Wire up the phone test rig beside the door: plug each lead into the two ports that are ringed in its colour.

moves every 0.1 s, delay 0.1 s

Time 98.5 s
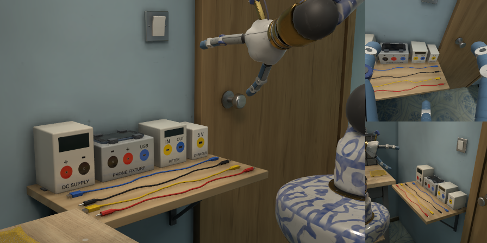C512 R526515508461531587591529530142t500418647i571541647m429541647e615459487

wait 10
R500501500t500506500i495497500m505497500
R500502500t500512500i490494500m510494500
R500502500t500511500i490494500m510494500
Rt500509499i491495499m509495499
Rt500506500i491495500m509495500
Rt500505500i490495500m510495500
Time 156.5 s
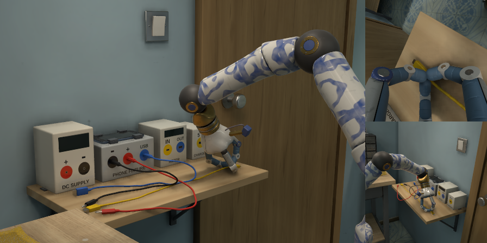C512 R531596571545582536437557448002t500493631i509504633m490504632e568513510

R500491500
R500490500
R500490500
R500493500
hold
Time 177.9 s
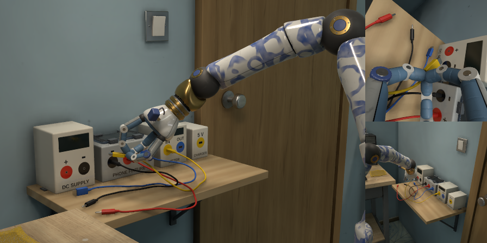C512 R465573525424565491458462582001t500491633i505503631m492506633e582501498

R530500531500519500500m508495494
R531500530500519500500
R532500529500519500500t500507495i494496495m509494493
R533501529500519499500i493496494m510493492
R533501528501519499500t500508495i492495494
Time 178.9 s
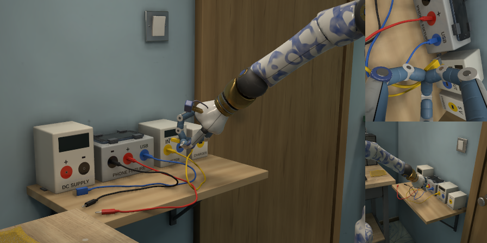C512 R499574557437567539518464592000t500491633i505503631m492506633e588494480

R530501528496516493500t500508494i492495493m511493491
R530503530496514494500
R530507532496512495500
R528511534497509496500t500507495i493496495m509494493
R523515534499505498500t500506496i494497496m508494494
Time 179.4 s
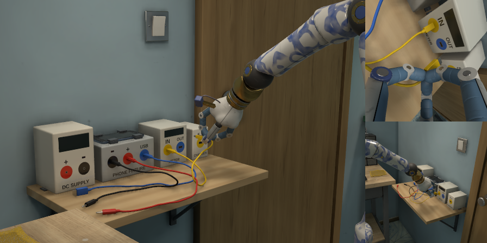C512 R515576573455576547537468587000t500491633i505503631m492506633e586495483

R515517532500502499500
R508516528
R500513522
R496509515
R495505509
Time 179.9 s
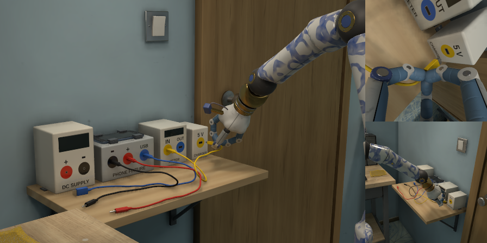C512 R520584587457577548539468586000t500491633i505503631m492506633e584500495

R497503505
R498501503
hold
hold
hold
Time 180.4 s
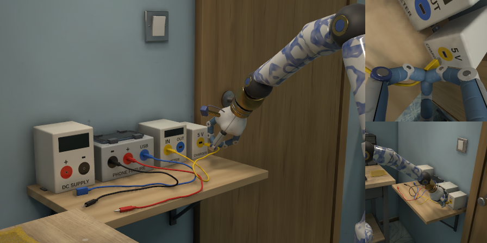C512 R519585589457577548539468586000t500491633i505503631m492506633e583501497

hold
R499500500503500498500
R498500501505499496500
R497500501506498495500
R497499502506499495500
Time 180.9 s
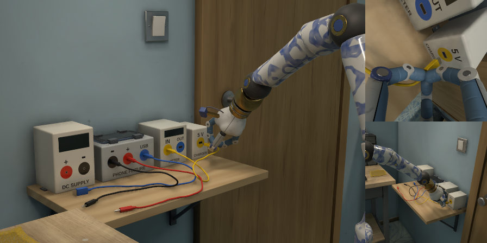C512 R518586590460576551537462585000t500491633i505503631m492506633e581500495

R497499500504499497500
R499499500502500499500
hold
hold
R499500501
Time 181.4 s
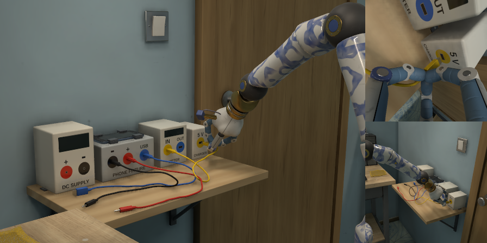C512 R518585590462575555535457583000t500491633i505503631m492506633e579500494

R498500502
R497500503
R496500503
R496500504
R496500504
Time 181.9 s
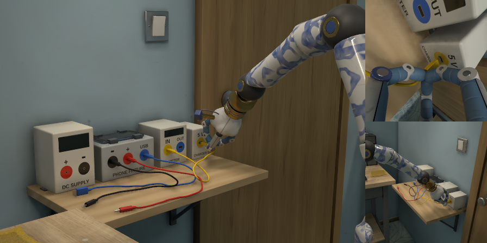C512 R516586592462575554535457583000t500491633i505503631m492506633e578501495

R496500505
R495500506t500507495i493496495m509494493
R495501506t500508495m510494492
R494501507t500509494i492496494m512494491
R494501507
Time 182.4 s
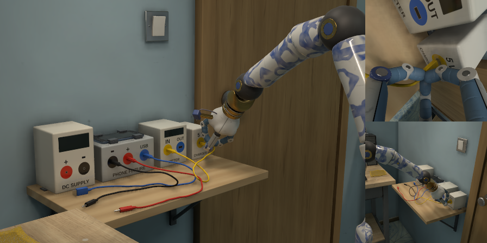C512 R515586593462575554535457583001t500490633i504502631m491504633e577502496

R494501507i492496494
hold
hold
hold
R494500508t500512492i489494491m515493489
R493500510t500513492m516493488
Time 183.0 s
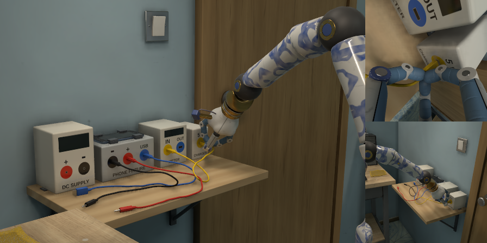C512 R515586593462575554535457583001t500489633i504502631m491503633e576502497

hold
hold
hold
hold
hold
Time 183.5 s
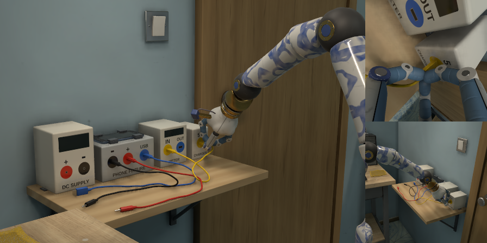C512 R515586594462575554535457583001t500489633i504501630m491503632e576502497

R495501506
R496501505
R497501504t500510494i493497494m512495492
R497500503t500504497i500501499m505499497
R498500502t500497500i508505502m497504500
R499500501t500499500i506504502m499503500
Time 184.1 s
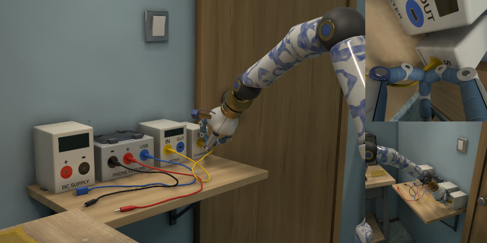C512 R515586594462575554535457583001t500489633i505502630m491503632e576502497

R501497498t500493500i509506502m494506500
R504493496t500496500i504503501m496505501
R507485492t500495500i505503501m495504501
R509478490
R508478491i502501500m499500500
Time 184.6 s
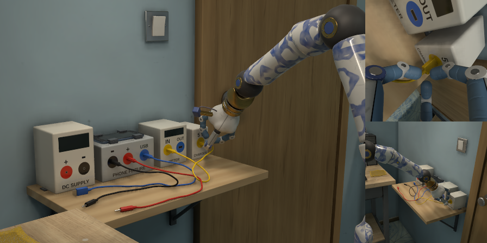C512 R516581591462575555535457583017t500483632i514508633m485509633e579499492

R507482493
R504490496
hold
hold
hold
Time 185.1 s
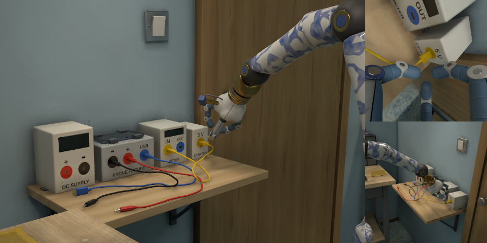C512 R519575589462575555535457583019t500482632i515509633m484509633e581498489

R499498494501500501500
R497497486503500503500t500501500
R492495475505500504500i499500500m501499500
R486495468505500505500t500502500i499499500m502499500
R482496468505500506500t500503499i496498498m504498498
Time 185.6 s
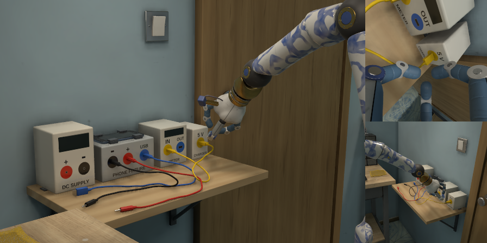C512 R516573581459570558537454581018t500483632i515509633m485509633e582495481

R482498472504500505500t500501500i499499500m501499500
R481499474503500504500
R480499475503500503500i500499500m501500500
R478500477502500503500t500503498i496497497m504498497
R476500478501500503500t500501500i499499500m501499500
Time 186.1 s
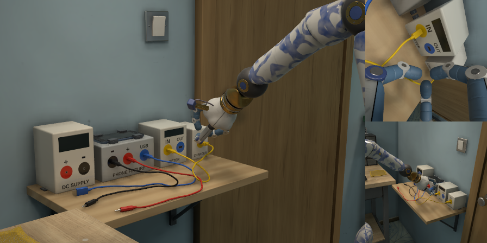C512 R506572567454562563540452578014t500484632i513507632m487507632e578494471

R477501478t500500501i500501501m499500501
R471500473500500502500t500500501i500501501m500500501
R462500466500501502500t500503499i496498498m504498498
R456501462499501502500t500502499i498499499m502499499e473508472
R453501460499500502500t500505497i494496496m506497496e476509475
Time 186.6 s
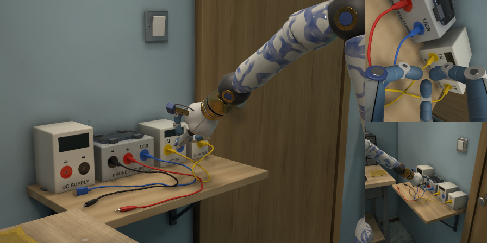C512 R489572552452560563543453577008t500487632i510506631m490506631e566496458

R455501461499500502500t500501500i500500501m500500501e477511477
R454501459498500501500t500503499i496498498m504498498e478512478
R454501460497500501500t500499502i501501502m499501502
R454502461496500500500t500503499i496498498m504498498
R455505463495500499500t500500501i501500501m500500501
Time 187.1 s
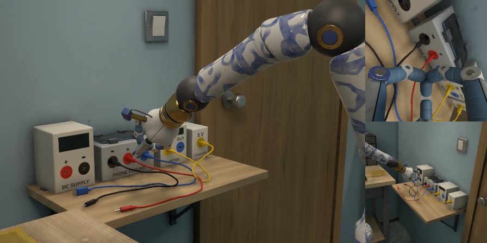C512 R465573531451562561544457579002t500490631i507504630m492505630e554502448

R456510466493500498500t500503498i496497498m504497498
R460518473493499497500t500500501i500500501m500500501
R466524481495499497500t500503499i496498498m503498498
R474527489496500499500t500499502i501502502m499501502
R483526496498500500500t500499501
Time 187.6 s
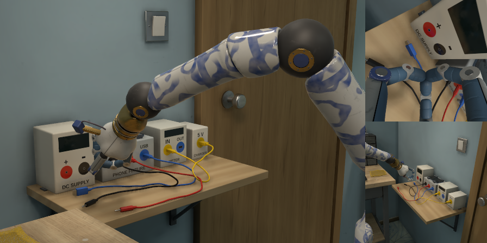C512 R444582517454570555543463583000t500491631i507503631m493504631e540512449

R491520500
R495513501
R498506500i501500500
hold
hold
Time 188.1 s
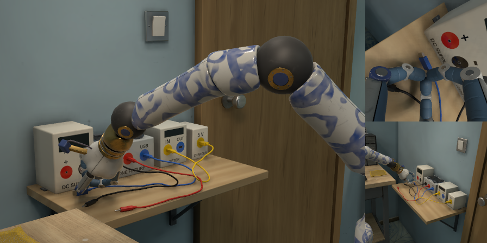C512 R440590516454570554543464583003t500490633i508505633m492504633e536516449

R500500501
hold
R498502501
R496506501
R494511504
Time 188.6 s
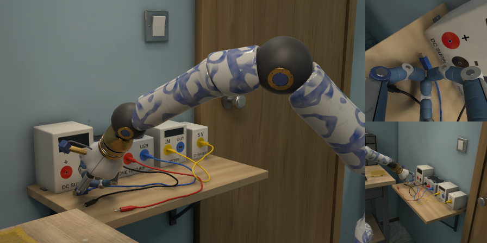C512 R439591516454570554543465583003t500490633i509505632m492504633e535517449

R494512506
R495509508
R495504508
R495500508
R496500507
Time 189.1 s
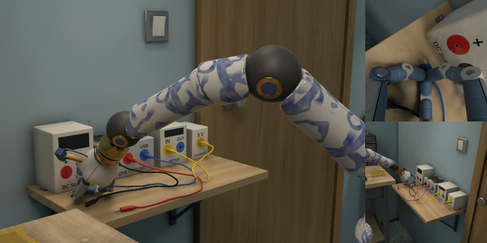C512 R436595520454570554543464583003t500490633i509505632m492504633e532520452

R496500506
R496501506
R497501505
R498501504m499501500
R499499502
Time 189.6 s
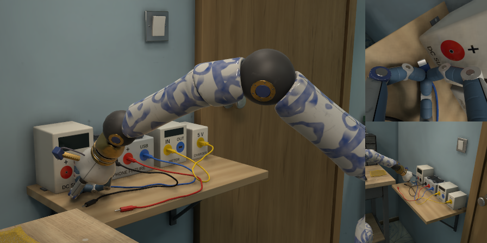C512 R434596523454570554543465583003t500490633i509505632m493504632e530522454

R500497501m498501501
R501492499
R503488496t500499500i501501500
R504488496499496499500
R504493499499491499500
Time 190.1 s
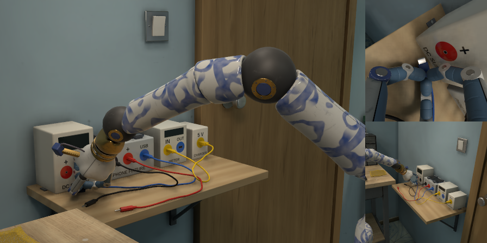C512 R435592522453571553542465584005t500490633i509505632m491505633e533519455

R505496502498487498500t500499500i501501500m499501500
R505497501498484498500m499500500
R505496501498482498500t500498500i502501500m498501500
R505496501497481497500t500499500i501500500m499500500
R505497502497481497500t500497500i502501500m497502500
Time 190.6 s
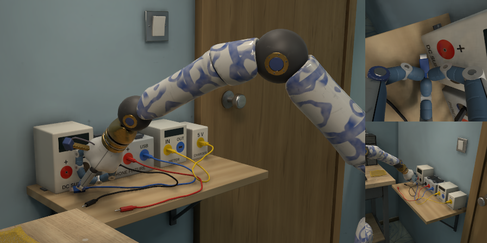C512 R437590522444574538517466592008t500488633i511506632m490506633e541511470

R505498503498481497500t500499500i501500500m499500500
R505499503498481497500t500497500i503502500m497502500
R504499503498481497500t500499500i501500500m500501500
R504501504498480496500t500497500i503502500m497502500
R503502504499480496500t500499500i500501500m499500500
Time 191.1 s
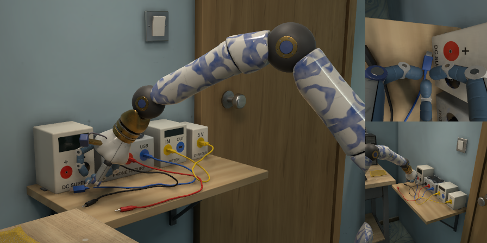C512 R439590523439578516483468593014t500485633i513507632m487508633e549511489

R502502505499481497500t500498500i502502500m498501500
R502503504499482497500
R502503504499484497500
R502503503499487498500i501500500
R501502502500491499500
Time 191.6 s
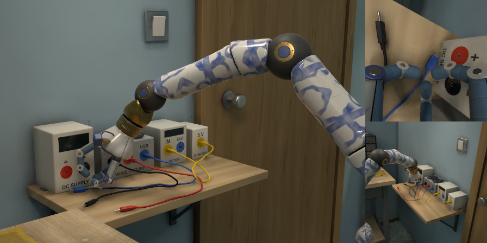C512 R441591525443582496453471583018t500483633i515509632m485508633e550517501

hold
hold
hold
R497503505499502499500
R494507508499504498500
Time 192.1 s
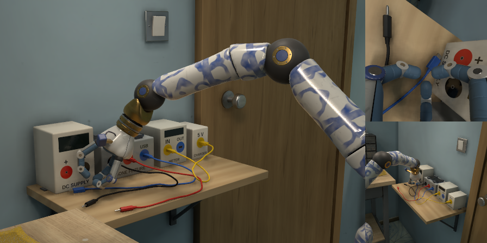C512 R441592525443582493448471581018t500483633i515509632m485509633e550519502

R493509506
R494507502
R497506500
R499506500
R500503499
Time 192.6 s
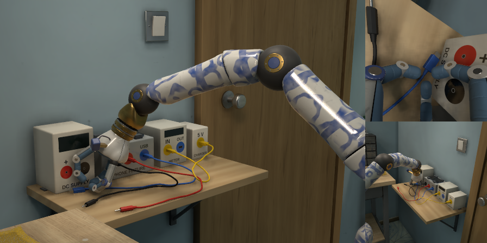C512 R438596528445583494450473582018t500483633i515509632m485509633e546522503

R501501498
R501500495
R502500493
R502500492
R502500493
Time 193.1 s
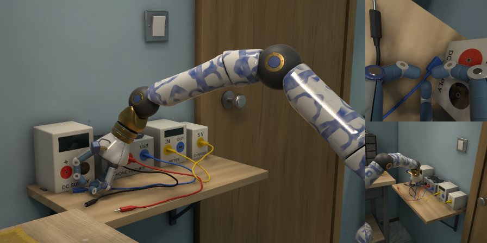C512 R439597525445583494450473582018t500483633i515509632m485509633e547520502

hold
hold
Rm499500500
hold
hold
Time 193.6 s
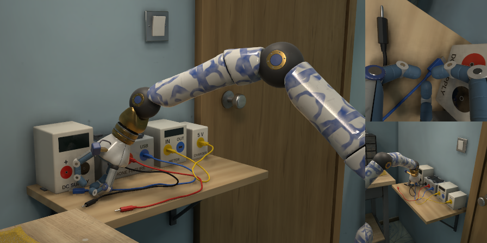C512 R439597524445583494450473582019t500483633i515509632m485509633e547520501

R498499501501500501500
R496499501501500502500
R495499502
R495500502
R495501502
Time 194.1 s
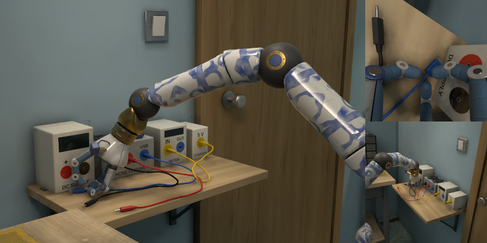C512 R437596525443582495451471582019t500483633i515509632m485509633e546521502

R496503501
R499504501
R500500500
hold
Rt500499500
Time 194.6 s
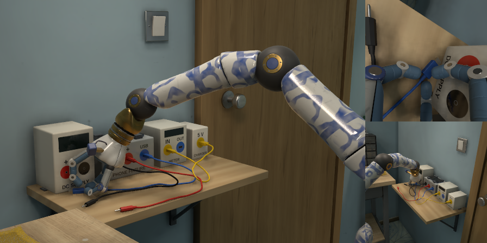C512 R436597525443582495451471582019t500483632i515509632m485509633e545522502

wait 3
R501501500t500500501i499500500m501499500
R501502500t500504500i496498500m505497500
R500503500t500505500
R500503501i496497500m505497500
R500504501t500504501i496497500m505497500
Rt500504501i496497500m504497500
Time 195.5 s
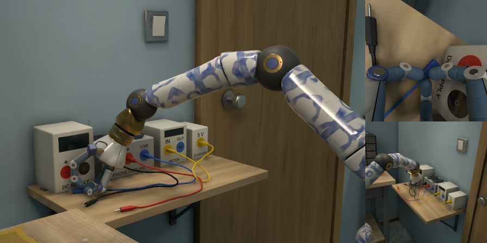C512 R436597525443582495451471582007t500488632i511506633m491506633e546522502

R499504500t500504501i496498500m505497500
Rt500499500i495498500m500499499
Rt500502499i498499499m503498498
Rt500505497i495497496m506496495
R499502501i495497496
R499501501
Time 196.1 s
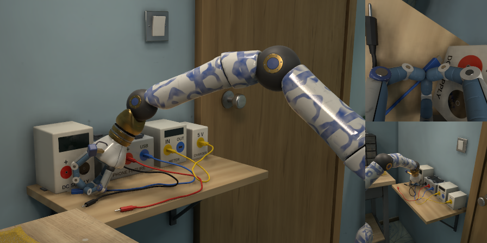C512 R436597525443582495451471582001t500491633i506503631m493506633e545522502

R499499501
R500497500
R500496499t500503498i497499499m505496496
R501495499i498500500m504496497
R501493499
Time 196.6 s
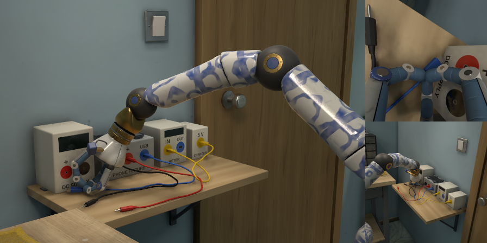C512 R436596525443582495451471582001t500491633i506503631m493506633e546521502

R502491498
R503490497i498499499
R503490497
R502492498
hold
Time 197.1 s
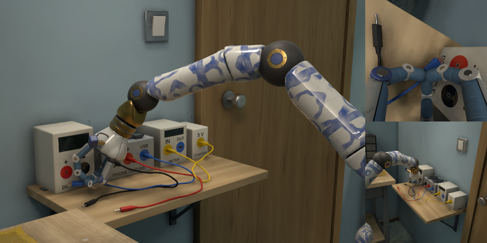C512 R437591524443582495451471582001t500491633i506503631m493506634e547519500

hold
hold
R503496498500500501500t500505496i496498497m507495494
R506491496t500506496i495497496m508494493
R511484494500502503500
R515481491499505506500
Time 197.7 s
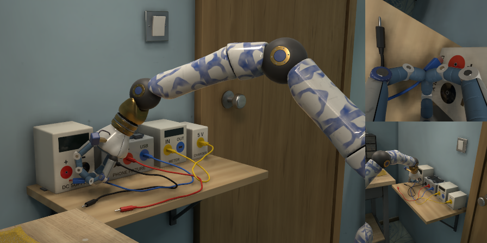C512 R439589523442581495451470582001t500491633i506503631m493506633e551515499

R520477491499508509500
R524476493500509510500
R528479498500511511500
R532483504500513511500
R536488512501515508500
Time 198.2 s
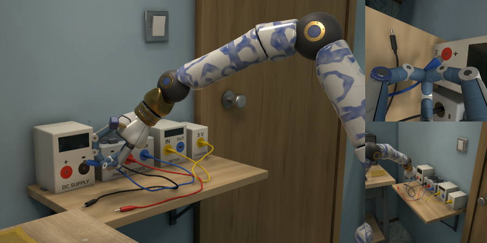C512 R451577520428570506472464589001t500491633i506503631m493506633e569501491

R538491518501516505500i494497496m509493493
R539494524500517503500t500507495i493497495m510493492
R540497529500518501500t500508494i492496494m511492491
R541499531500518500500
R539499532500518499500
